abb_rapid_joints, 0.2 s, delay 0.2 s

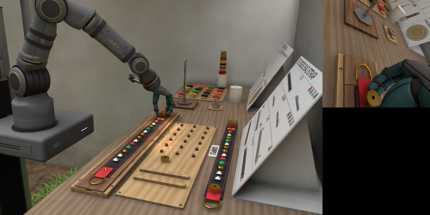R joints 15 23 45 117 -10 13 -17, 440 241 814, 0 -3 -100, 66 75 -2, 26, tips 13 20 105, 20 58 105, 5 59 105. Torso joints 433. Base. Camera 778 -741 1140, -32 91 -28, 94 33 1
MoveAbsJ [14.7,23.0,45.4,116.7,-10.1,13.3,-16.6], vmax, fine, tool0;
g_MoveTo 26.2;
Set_thumb [12.7,19.9,104.8];
Set_index [19.9,58.4,105.2];
Set_middle [5.3,58.9,105.1];
Set_torso [432.7];
Set_base [0.0,0.0,0.0];

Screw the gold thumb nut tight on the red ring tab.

MoveAbsJ [27.4,53.0,65.8,93.7,-14.2,49.5,-70.2], vmax, fine, tool0;
g_MoveTo 26.0;
Set_thumb [12.6,20.0,104.8];
Set_base [-0.1,0.0,0.0];
